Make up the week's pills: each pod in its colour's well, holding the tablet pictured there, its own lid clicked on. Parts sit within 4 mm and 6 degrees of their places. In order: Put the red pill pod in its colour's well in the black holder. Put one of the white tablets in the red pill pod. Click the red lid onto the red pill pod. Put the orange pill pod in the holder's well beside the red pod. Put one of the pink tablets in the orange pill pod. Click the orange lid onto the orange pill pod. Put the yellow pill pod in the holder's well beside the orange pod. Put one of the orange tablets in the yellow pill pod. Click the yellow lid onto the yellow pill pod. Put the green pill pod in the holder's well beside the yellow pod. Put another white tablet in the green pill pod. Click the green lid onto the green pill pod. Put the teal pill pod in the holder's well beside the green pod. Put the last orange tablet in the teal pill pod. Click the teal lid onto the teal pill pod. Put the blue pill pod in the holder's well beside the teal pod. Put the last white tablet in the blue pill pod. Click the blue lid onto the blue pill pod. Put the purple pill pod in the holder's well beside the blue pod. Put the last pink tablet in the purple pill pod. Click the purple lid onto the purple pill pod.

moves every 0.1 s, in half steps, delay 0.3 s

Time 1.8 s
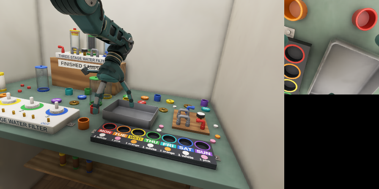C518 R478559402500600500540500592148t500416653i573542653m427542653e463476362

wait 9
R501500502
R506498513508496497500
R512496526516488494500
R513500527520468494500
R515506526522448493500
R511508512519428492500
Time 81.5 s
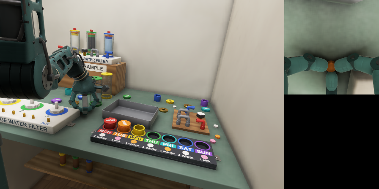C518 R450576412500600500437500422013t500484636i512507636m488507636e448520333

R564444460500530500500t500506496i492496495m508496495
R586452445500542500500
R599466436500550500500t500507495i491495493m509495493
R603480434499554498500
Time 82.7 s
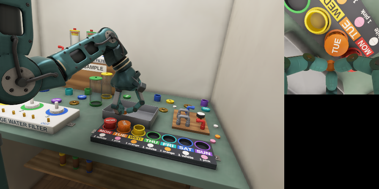C518 R496560383499600501400499494012t500484637i512507637m488507637e444520329

R516528492499506498500
R506524498
R500516500
hold
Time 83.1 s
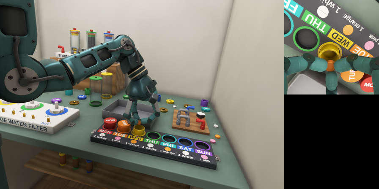C518 R507564376500600500401500514012t500484637i512507637m488507637e445520332

hold
hold
Rt500504498i495497497m505497497
Rt500501500i499500500m501500500
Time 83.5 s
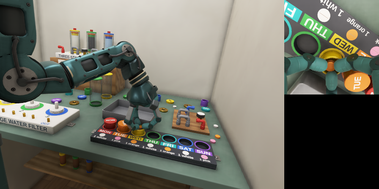C518 R508568376500600500401500515012t500484637i512507637m488507637e445520332

Rt500499500i501500500m499500500
Rt500498500i502501500m498501500
Rt500497500i503501500m497502500
Rt500496500i503502500m497502500
Rt500495500i506503500m494503500
hold
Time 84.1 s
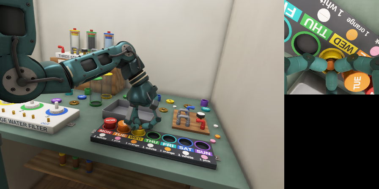C518 R508568376500600500401500515013t500483637i512507637m488507637e445520332

Rt500499500
hold
hold
hold
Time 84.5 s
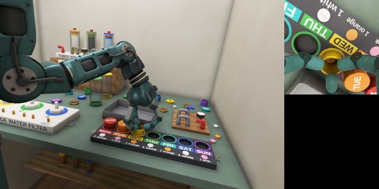C518 R508568376500600500401500515025t500478637i517510637m483510637e445520332

R499494503
R497486507
R495476511
R496470515
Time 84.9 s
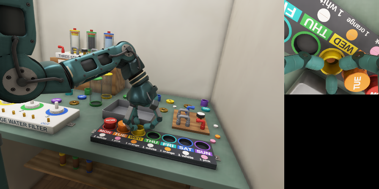C518 R508568376500600500401500515027t500478637i519511637m481511637e445520332

R494472513
R497480509
R498488504
hold
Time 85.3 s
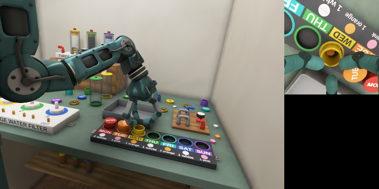C518 R507563378500600500401500515027t500478637i519511637m481511637e446520333

hold
hold
hold
B501500500
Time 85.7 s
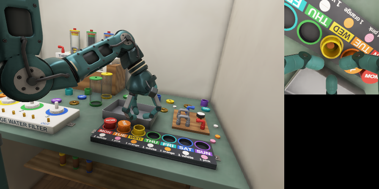C518 R507560379500600500401500515027t500478637i519511637m481511637e447520334

B508500500
R501500502 B521500499
B536500496
B548499491
B554499491
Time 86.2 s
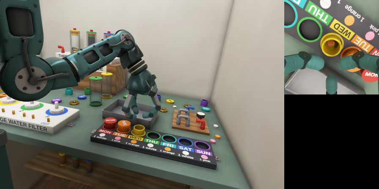C518 R506560381500600501401500514027t500478637i519511637m481511637e447520335

B555498492
B550498494
B539498496
B524498498
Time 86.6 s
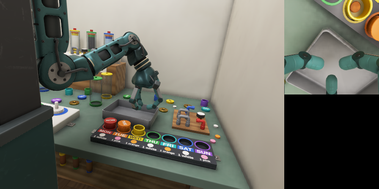C518 R511560403500600500401500514027t500478637i519511637m481511637e451520354

B510498498
hold
hold
hold
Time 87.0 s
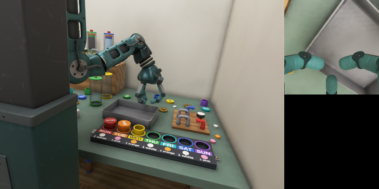C518 R515561417500600500401500515027t500478637i519511637m481511637e455520371

hold
hold
hold
hold
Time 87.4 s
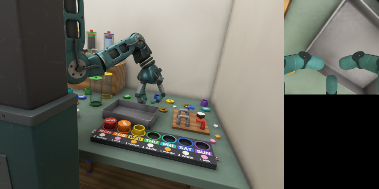C518 R514560416500600500401500515027t500478637i519511637m481511637e455520371

hold
R502492503500498500500 B500500500
R509486513500496500500t500498500i502501500m498501500
R523486535500492500500t500493500i507504500m493504500
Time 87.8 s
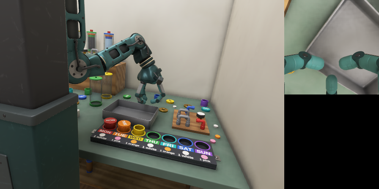C518 R514560416500600500401500515027t500478637i519511637m481511637e455520371

R537492555500488500500t500489501i510506501m490506501
R551496577500484500500
R563498590500480500500
R568498599500480500500
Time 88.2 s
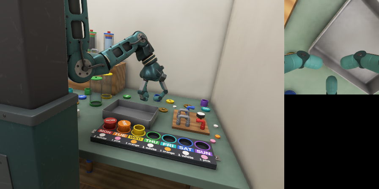C518 R518558421500600500401500511035t500474637i522513637m478513637e458520374

R568500602500480500500
R568508602502482499500
R565518598502482499500
R559530588502484499500
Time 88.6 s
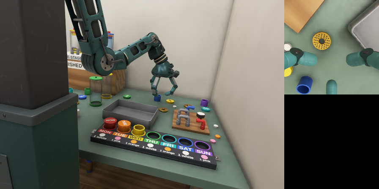C518 R531558441500600499400500496050t500467638i529517638m471517638e470517390

R551540577502488499500
R538546554502492499500
R522544533503494498500
R510538515
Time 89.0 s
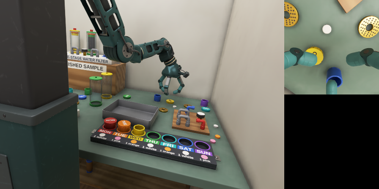C518 R544562461499600499401499484050t500467638i529517638m471517638e484507406

R503528505
R500516500
hold
hold
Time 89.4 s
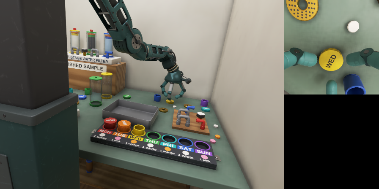C518 R549571468500600500402500480050t500467638i529517638m471517638e490500414

hold
hold
hold
R499500498
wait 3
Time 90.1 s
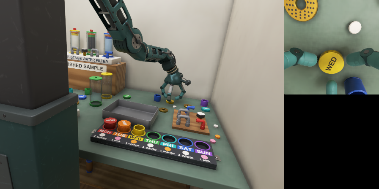C518 R549572468500600500402500480050t500467638i529517638m471517638e491500415

R500508500
R500516500
R500518500
R498518501t500503499i498499499m502499499
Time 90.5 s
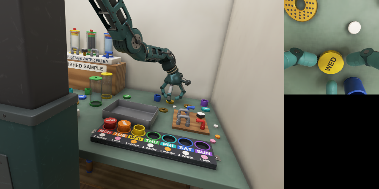C518 R549573468500600500402500480050t500467638i529517638m471517638e490500414

R498514501t500505499i496497499m504498499
R500510500
Rm503498499
Rt500496501i495497500m501500500
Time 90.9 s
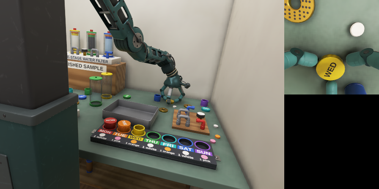C518 R549577468500600500402500480048t500468637i528516637m472516637e491499415

R500500500
R500498500t500503499i499500499m501499499
R499488498t500512495i491495494m511494494
R497474495t500519490i482490486m520488486
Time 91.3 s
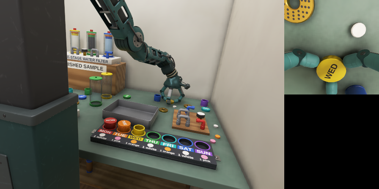C518 R549577468500600500402500480042t500469637i524514637m474515637e492498416

R491462479t500521487i476486480m526485480
R483456461t500520488i477487482m525486481
R471456435500498500500i479488485m525486482
R462458415i479488486
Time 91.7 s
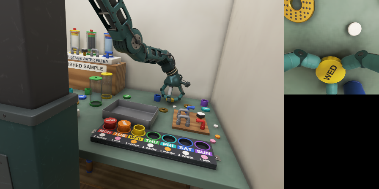C518 R548573467500600500402500480037t500473636i521512635m476514635e490500414

R454466398498498501500
R448474386
R445482378498502501500
R446488375498504501500
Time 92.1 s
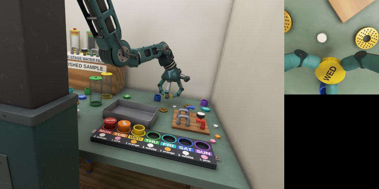C518 R542564452501600501402501479036t500473636i521512634m476514635e481511401

R444494376498506501500
R444500376498508501500
R444504376498514501500
R446506375498518501500
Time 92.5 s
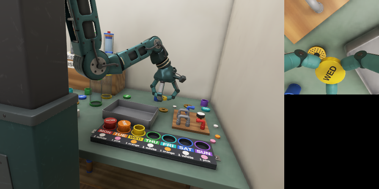C518 R530560426501600501402501481036t500473636i521512634m476514635e467519382

R445508378500522500500i479489487
R447510384500526500500
R453512397498526501500
R462514415498526501500i479489486m525487482
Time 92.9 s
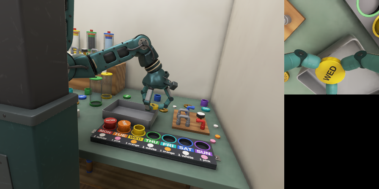C518 R518561399501600501400501492036t500473636i521512634m476514635e447520367

R476516442497520499500t500520487i479489485
R486520468497512499500i479489486m525487482
R494516484498506501500i479489486m525487482
Ri479489486m525487482
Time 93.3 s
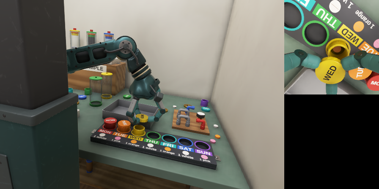C518 R509564378500600501401500511036t500473636i521512634m476514635e429516365

Ri478489486m525487482
Ri478489486m525487482
Ri478490486m525487482
Ri478490485m525487481
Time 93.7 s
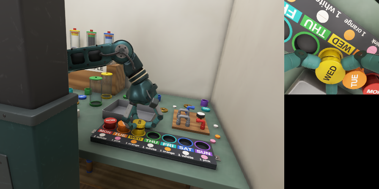C518 R508566375500600501401500515036t500473636i521512635m476514635e425515367

Ri478490485m526487481
R501500502i478490485m526487481
Ri478490485m526487482
Ri478490486m526487482
Ri478490486m526487482
Ri478490486m526487482
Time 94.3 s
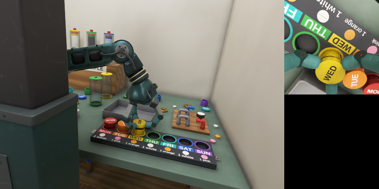C518 R508566375500600500401500515036t500473636i521512635m476514635e426515366

R500502500501500497500i478490486m526487482
R500506500501500494500i478490486m526487482
R499512498501500494500i478490486m526488482
R499516498i478490486m526488482
R500518500501500497500i478490486m526488482
R500518500i478491486m526488482
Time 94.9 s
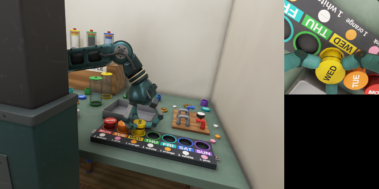C518 R508567375502600501401502515036t500473636i521512635m476514635e425515366

R500518500i478491486m526488482
R500520500i478491485m526488482
R500526500i478491487m525488484
R498530501t500519489i479488484
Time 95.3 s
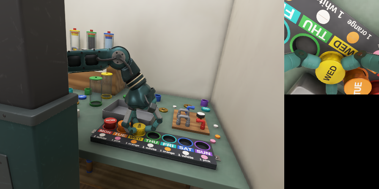C518 R508570375504600501401504515036t500473636i521512635m476514635e423514366

R498532501
Ri479488487m524486486
R498522501
R498508501
